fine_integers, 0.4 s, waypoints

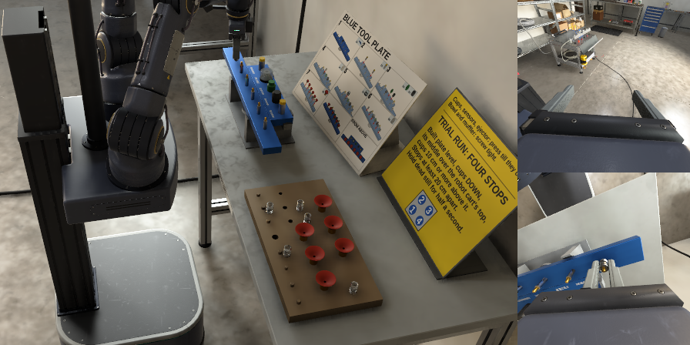R 406 222 100, 0 0 -100, 25 97 0, 17. L -169 476 296, -86 -32 -41, -35 94 0, 110. Base. Camera -10 -1421 1102, 23 72 -66, 97 -25 6
40634,22229,10044,3936,31147,-2,1665,-16893,47597,29629,3522,-19680,2292,11000,0,0,0

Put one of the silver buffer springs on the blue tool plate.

40619,22241,9566,3930,31143,11,2665,-16912,47596,29625,3524,-19678,2296,11000,-1,0,0
